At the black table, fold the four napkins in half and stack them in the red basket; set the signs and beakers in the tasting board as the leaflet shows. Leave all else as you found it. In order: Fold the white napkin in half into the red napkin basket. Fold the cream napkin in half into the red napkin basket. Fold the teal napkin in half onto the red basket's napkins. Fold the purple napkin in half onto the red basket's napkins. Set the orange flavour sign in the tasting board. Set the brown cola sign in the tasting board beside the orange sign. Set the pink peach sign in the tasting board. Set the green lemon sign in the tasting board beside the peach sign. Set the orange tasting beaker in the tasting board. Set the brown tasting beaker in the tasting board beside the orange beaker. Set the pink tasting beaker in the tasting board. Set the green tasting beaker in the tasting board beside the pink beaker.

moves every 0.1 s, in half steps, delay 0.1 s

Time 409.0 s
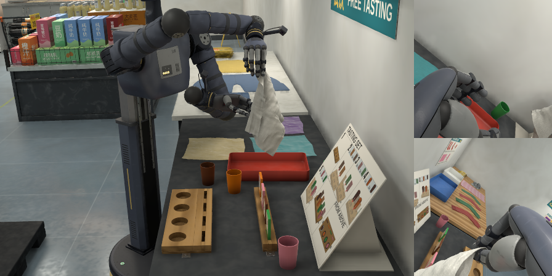C520 R545593654497590457494457410000t515540625i522548625m504548626r488547621l472549609e476550662 L534637697561527426423500436051t515486624i521420626m504420625r487420622l473418609e518663780

R500500497500514500500e509492521 L478498472499482498500e452502448
R500500497500510500500 L485500481500488500500e457504467
R499500498500506500500e503496510 L491500489500492500500e473504481
L496500495
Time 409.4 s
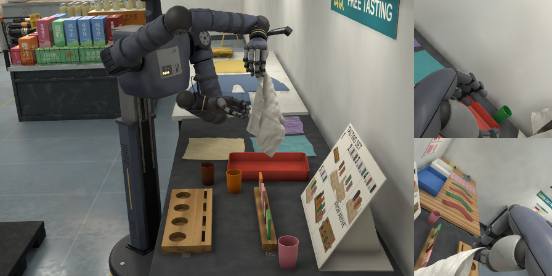C520 R545593653493590458485457411000t515540625i522548625m504548626r488547621l472549609e478548666 L530637692570527434431500427051t515486624i521420626m504420625r487420622l473418609e509663768

hold
L500500500
hold
hold
